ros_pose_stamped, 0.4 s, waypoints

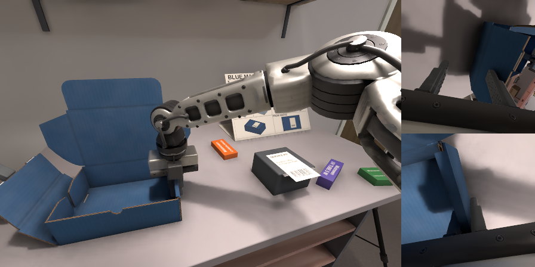R 461 7 19, 1 0 -100, 8 -100 1, 9. L 433 349 89, 5 -63 -78, 6 -77 63, 65. Base. Camera 129 -13 348, 89 -12 -44, -14 -99 0
right_pose: {position: {x: 0.4610, y: 0.0066, z: 0.0194}, orientation: {x: 0.999, y: 0.042, z: 0.006, w: 0.003}}
right_gripper: {position: 0.0092}
left_pose: {position: {x: 0.4333, y: 0.3494, z: 0.0889}, orientation: {x: 0.942, y: 0.036, z: 0.016, w: 0.334}}
left_gripper: {position: 0.0653}
base: {forward: 0.0000, left: 0.0000, turn_left: 0.000}

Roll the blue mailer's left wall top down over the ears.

right_pose: {position: {x: 0.4608, y: 0.0066, z: 0.0101}, orientation: {x: 0.999, y: 0.042, z: 0.001, w: 0.002}}
right_gripper: {position: 0.0066}
left_pose: {position: {x: 0.4389, y: 0.2913, z: 0.0716}, orientation: {x: 0.888, y: 0.035, z: 0.019, w: 0.457}}
left_gripper: {position: 0.0654}
